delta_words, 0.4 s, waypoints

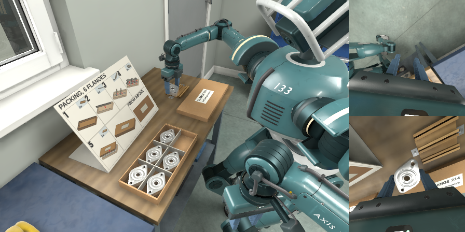R -8 588 940, 0 100 0, 63 0 78, 63. L 159 499 236, 0 100 0, -98 0 -21, 36. Base. Camera 679, 0 63 78, 100 0 0

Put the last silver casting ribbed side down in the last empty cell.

R right 29 down 2 near 144 cw 11 close 10
